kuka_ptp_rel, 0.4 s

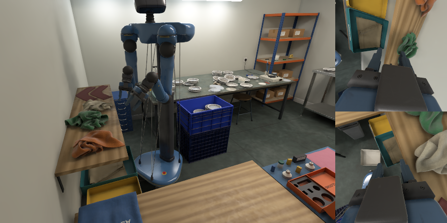R joints -47 7 132 -9 -103 -10, 410 84 1181, 50 31 -81, 73 -65 20, 49. L joints 22 4 138 28 -103 61, 495 275 1214, 68 -21 -71, 64 -30 71, 50. Torso joints 840. Base. Camera 1111 1145 1676, -67 -61 -44, -67 75 -2

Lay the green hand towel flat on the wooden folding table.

R: PTP_REL {A1 0.10, A2 0.08, A3 -0.17, A4 0.08, A5 0.06, A6 -0.04}
L: PTP_REL {A1 -1.76, A2 3.23, A3 -0.53, A4 -0.60, A5 -2.03, A6 10.99}
